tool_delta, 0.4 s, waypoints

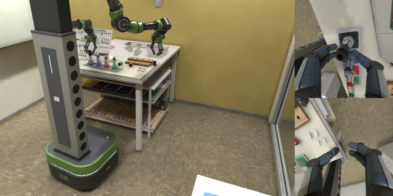R 78 500 1768, 0 100 0, 75 0 -67, 24, tips 0 -21 145, 12 20 147, -12 20 147. L -483 556 1975, -16 97 -18, 65 24 72, 34, tips 0 26 146, 12 -25 147, -12 -25 147. Base. Camera 1437, 1 45 89, 100 -2 0

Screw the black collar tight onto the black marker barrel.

R501500500500501500499t500500500i500500499m500500500 L499500499500500500476t500492500i500508500m500508500 B500499500
